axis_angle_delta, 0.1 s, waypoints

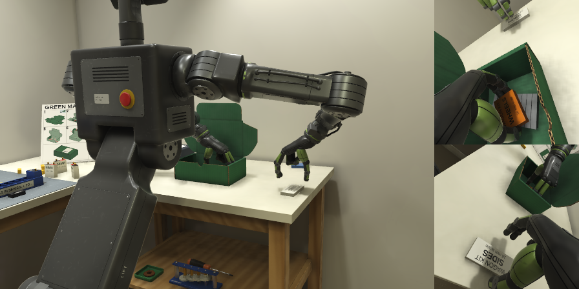R 380 -330 855, 0 2 -100, 6 100 2, 75, tips 15 1 124, 23 91 125, 6 92 125, -10 40 66, -21 40 59. L 423 -33 828, 0 -1 -100, -26 96 -1, 57, tips 14 -11 124, 24 -83 126, 7 -82 125, -10 -43 56, -22 -42 51. Base. Camera -774 -676 1184, 87 47 -18, 47 -88 -3

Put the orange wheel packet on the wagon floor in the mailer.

right position: 0.1 0.0 -0.9; rotation: -0.97 -0.26 -0.04 0.1; gripper: 5.9; thumb: 0.0 1.2 0.0; index: 0.0 -1.2 0.0; middle: 0.0 -1.2 0.0; ring: 0.0 0.0 -0.1; little: 0.0 0.0 0.0
left position: 0.0 -0.1 0.0; rotation: 0.36 -0.34 -0.87 0.6; gripper: 4.3; thumb: 0.0 -0.8 0.0; index: 0.0 0.2 0.0; middle: 0.0 0.5 0.0; ring: 0.0 0.0 0.0; little: 0.0 0.0 0.0
base: -0.1 0.0 0.0
